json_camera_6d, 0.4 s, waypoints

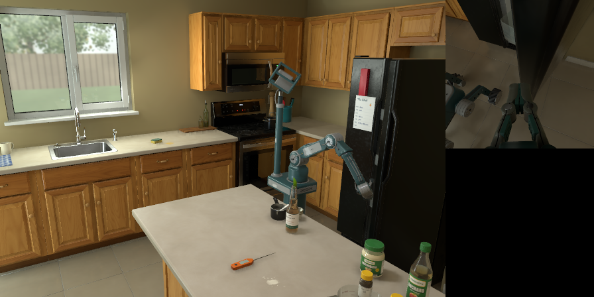R 967 324 2277, 50 38 77, 79 16 -59, 0. Base. Camera 1762, 0 -96 -27
{"arm": {"position": [0.967, 0.324, 2.277], "rotation": [0.355, -0.909, 0.221, 0.788, 0.164, -0.593], "gripper": 0.000}, "base": [0.000, 0.000, 0.000]}

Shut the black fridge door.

{"arm": {"position": [1.031, 0.362, 2.228], "rotation": [0.374, -0.880, 0.293, 0.805, 0.151, -0.574], "gripper": 0.000}, "base": [0.000, 0.000, 0.000]}
